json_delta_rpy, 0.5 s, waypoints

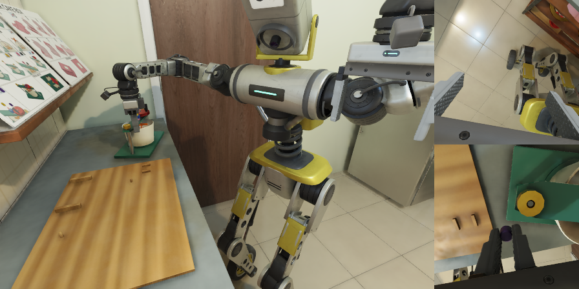R 327 -435 137, 0 0 -100, -41 -91 0, 16. L 195 281 309, 0 0 -100, 0 -100 0, 110. Base. Camera 613 359 441, -59 -67 -44, -74 67 -3

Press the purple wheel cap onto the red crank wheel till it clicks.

{"right": {"position": {"x": -66.1, "y": -120.4, "z": 54.0}, "rotation": {"roll": 0.3, "pitch": -0.1, "yaw": 0.5}, "grip": 0.00}, "left": {"position": {"x": 0.0, "y": 0.1, "z": -0.1}, "rotation": {"roll": 0.0, "pitch": -0.1, "yaw": 0.0}}}
